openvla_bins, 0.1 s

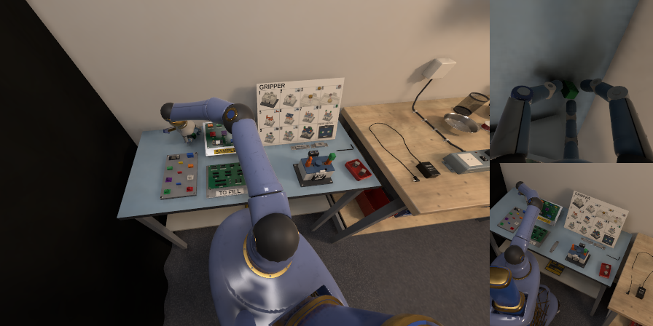R -278 -153 938, 6 19 98, 24 -96 17, 34, tips 0 -25 146, 21 12 146, -22 12 146. Base. Camera 700, 0 -58 -81

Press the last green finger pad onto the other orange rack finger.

128 128 128 128 128 128 60 128 128 128 128 128 128 128 128 128 128 128 128
